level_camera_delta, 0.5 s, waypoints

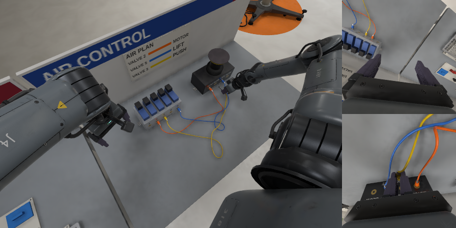R 342 835 572, -21 94 28, -81 0 -59, 13. L -186 499 183, 0 100 0, -59 0 -80, 94. Base. Camera 896, 0 90 44, 100 0 0

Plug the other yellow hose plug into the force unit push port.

R489506518500500500488 L500500500 B500500500
